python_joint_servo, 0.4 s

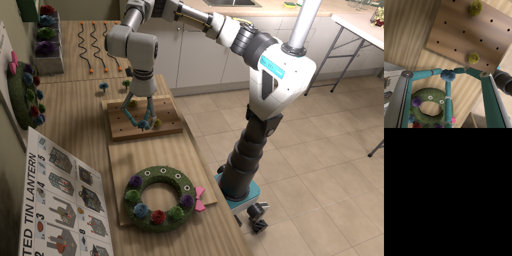R joints 111 38 -103 96 -77 87 74, 519 -107 127, -1 0 -100, -95 30 1, 34, tips 0 -24 199, 21 11 199, -18 11 199. Torso joints 315. Camera 790 522 772, -45 -57 -68, -85 50 14
arm.servo_j([1.935, 0.667, -1.790, 1.679, -1.342, 1.526, 1.288])
arm.gripper.move(0.034)
arm.move_thumb(0.000, -0.024, 0.199)
arm.move_index(0.021, 0.011, 0.199)
arm.move_middle(-0.018, 0.011, 0.199)
torso.move(0.315)

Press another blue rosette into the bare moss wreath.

arm.servo_j([1.899, 0.389, -1.795, 1.455, -1.309, 1.489, 1.419])
arm.gripper.move(0.019)
arm.move_thumb(0.000, -0.017, 0.197)
arm.move_index(0.012, 0.004, 0.196)
arm.move_middle(-0.011, 0.007, 0.197)
torso.move(0.317)
